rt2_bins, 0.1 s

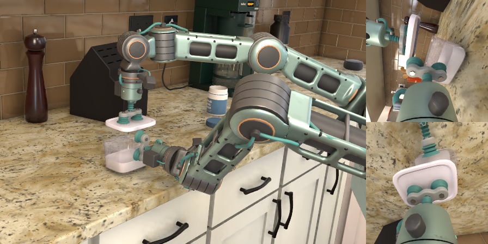R 712 -75 1092, 0 0 -100, 55 84 0, 0. L 677 -26 1046, 84 -54 1, 1 0 -100, 0. Camera 445 1093 1475, 11 -95 -30, -99 -13 7

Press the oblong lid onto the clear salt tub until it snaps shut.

0 129 130 128 128 128 129 255 127 128 126 128 128 129 255
